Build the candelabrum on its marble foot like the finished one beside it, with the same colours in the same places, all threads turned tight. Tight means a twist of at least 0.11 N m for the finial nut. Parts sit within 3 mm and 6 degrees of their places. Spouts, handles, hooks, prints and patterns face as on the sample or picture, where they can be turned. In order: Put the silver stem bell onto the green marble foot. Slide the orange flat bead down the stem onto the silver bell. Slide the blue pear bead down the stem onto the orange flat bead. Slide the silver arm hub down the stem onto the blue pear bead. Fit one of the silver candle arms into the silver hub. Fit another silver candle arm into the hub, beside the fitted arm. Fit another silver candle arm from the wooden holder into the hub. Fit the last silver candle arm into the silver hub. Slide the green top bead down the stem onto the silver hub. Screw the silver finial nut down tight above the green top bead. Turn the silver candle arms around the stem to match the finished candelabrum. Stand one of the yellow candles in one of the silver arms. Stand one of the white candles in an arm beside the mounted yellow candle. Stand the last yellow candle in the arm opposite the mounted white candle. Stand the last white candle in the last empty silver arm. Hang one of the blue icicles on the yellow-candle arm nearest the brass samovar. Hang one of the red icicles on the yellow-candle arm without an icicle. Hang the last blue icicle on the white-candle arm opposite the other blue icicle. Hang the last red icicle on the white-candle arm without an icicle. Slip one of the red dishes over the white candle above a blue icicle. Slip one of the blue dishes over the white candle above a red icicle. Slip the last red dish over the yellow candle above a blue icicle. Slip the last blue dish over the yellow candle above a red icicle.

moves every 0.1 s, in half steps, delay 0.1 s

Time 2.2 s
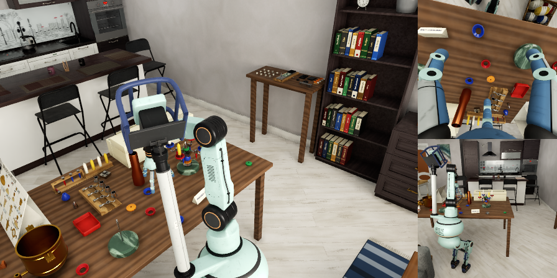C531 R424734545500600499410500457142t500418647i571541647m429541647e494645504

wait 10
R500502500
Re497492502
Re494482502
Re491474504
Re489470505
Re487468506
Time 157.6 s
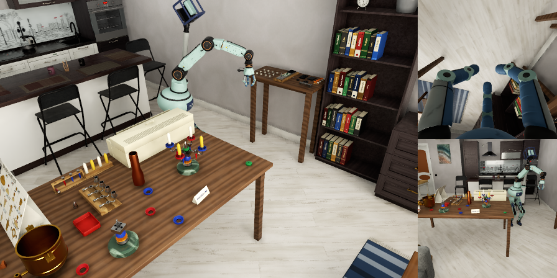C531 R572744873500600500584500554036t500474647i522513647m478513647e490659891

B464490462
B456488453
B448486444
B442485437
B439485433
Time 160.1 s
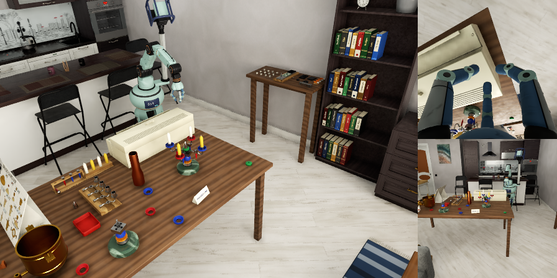C531 R428744810500600500599500485036t500474647i522513647m478513647e380658880

B542473481
B546470480
B549468479
B552465477
B554464476
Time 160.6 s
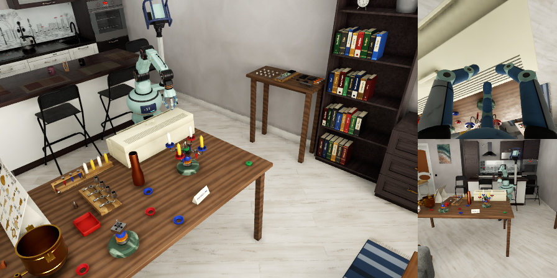C531 R414744771500600500597500477036t500474647i522513647m478513647e371658842

B557462475
B558461474
B560460473
B560460474
B562459473
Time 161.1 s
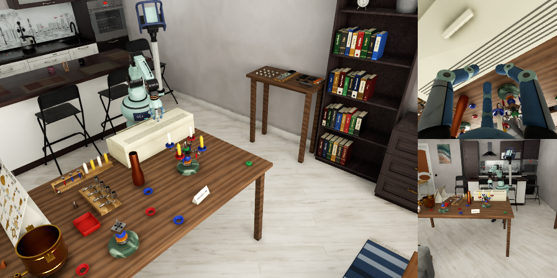C531 R395744731500600500595500468036t500474647i522513647m478513647e360658810

B561459473
B560460474
B559460474
B557462475
B555463475
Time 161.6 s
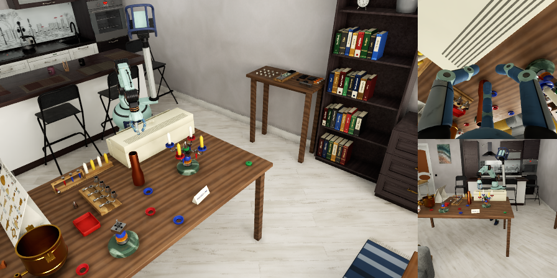C531 R370744688500600500591500459036t500474647i522513647m478513647e343658770

B552466477
B549467478
B546469480
B543472482
B539475483
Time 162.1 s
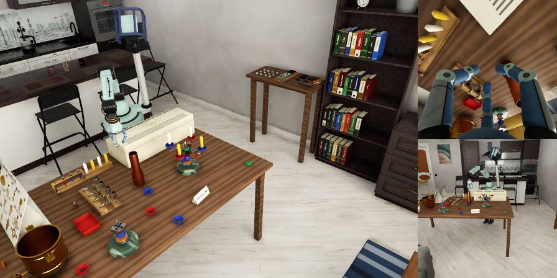C531 R345744655501600500587500452036t500474647i522513647m478513647e324658738

B534478485
B529481487
B524484489
B519488492
B514492494
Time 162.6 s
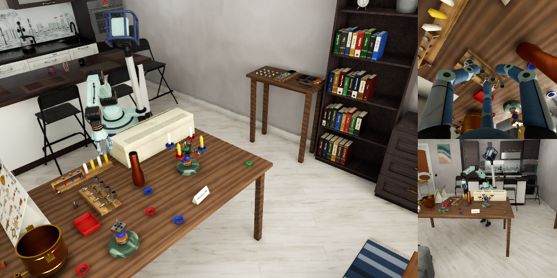C531 R329744635501600500585500447036t500474647i522513647m478513647e312658718

B508495496
hold
hold
hold
hold
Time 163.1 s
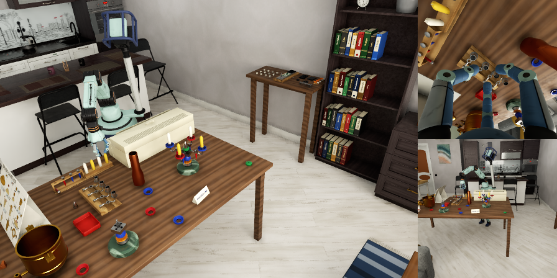C531 R326744633500600500584500446036t500474647i522513647m478513647e309658714

hold
hold
hold
R500508496500492500500
R499516491500482500500
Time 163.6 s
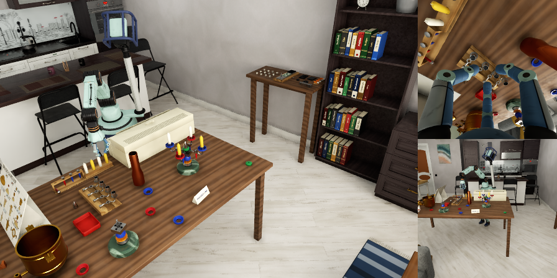C531 R326744632500600500586500448036t500474647i522513647m478513647e309659714

R497526485500472500500
R496534483500466500500
R497538481500464500500
R497536481500462500500
R497536481498460501500
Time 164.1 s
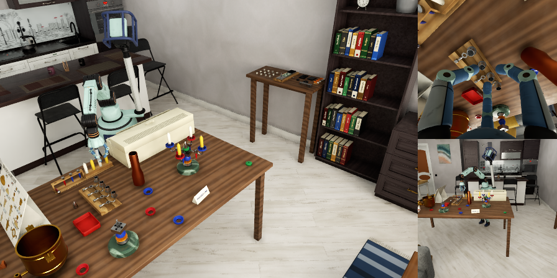C531 R326752628501600500596499473036t500474647i522513647m478513647e309664710

R497538481498462501500
R497536481500462500500
R498536482500462500500
R497538481498462501500
R495536482498462501500
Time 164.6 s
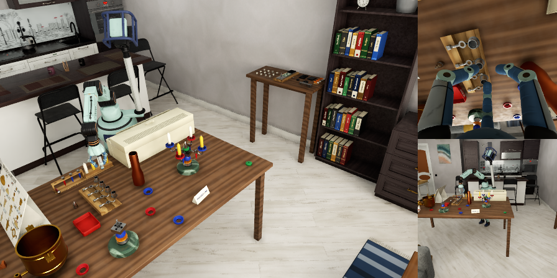C531 R325763622500600500599500513036t500474647i522513647m478513647e310673703

R495536482500462500500
R497536481500462500500
R497536481500462500500
R497536481498462501500
R496536483498464501500
